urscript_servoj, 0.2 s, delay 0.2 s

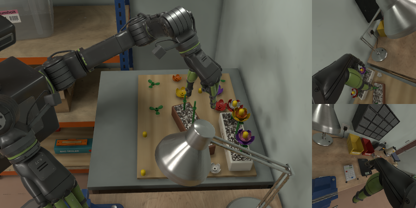R joints 138 32 -97 91 -81 88 -122, 479 -115 362, 0 0 -100, 100 0 0, 96, tips 15 -12 123, 21 106 124, 4 106 125, -13 107 122, -28 104 102. L joints 121 57 -83 86 86 -92 29, 515 343 326, 0 0 -100, -100 -2 0, 44, tips 15 -7 127, 15 -87 128, 6 -44 73, -10 -40 66, -21 -39 59. Torso joints 378. Base. Camera 849 -293 998, -44 56 -70, 79 61 0
servoj([2.4013, 0.5521, -1.7013, 1.5813, -1.4140, 1.5374, -2.1256]) # right
rq_move(0) # right
set_thumb([0.015, -0.012, 0.123]) # right
set_index([0.021, 0.106, 0.124]) # right
set_middle([0.004, 0.106, 0.125]) # right
set_ring([-0.013, 0.107, 0.122]) # right
set_little([-0.028, 0.104, 0.102]) # right
servoj([2.1084, 1.0028, -1.4400, 1.4954, 1.5027, -1.6106, 0.5027]) # left
rq_move(139) # left
set_thumb([0.015, -0.007, 0.127]) # left
set_index([0.015, -0.087, 0.128]) # left
set_middle([0.006, -0.044, 0.073]) # left
set_ring([-0.010, -0.040, 0.066]) # left
set_little([-0.021, -0.039, 0.059]) # left
set_torso([0.378])
set_base([0.000, 0.000, 0.0000])

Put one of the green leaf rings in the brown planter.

servoj([2.0891, 1.1900, -1.4078, 1.5051, 1.4709, -1.6280, 0.3801]) # left
rq_move(140) # left
set_thumb([0.016, -0.011, 0.126]) # left
set_index([0.016, -0.081, 0.127]) # left
set_ring([-0.010, -0.040, 0.065]) # left
set_little([-0.020, -0.039, 0.059]) # left
set_base([0.000, 0.000, -0.0002])
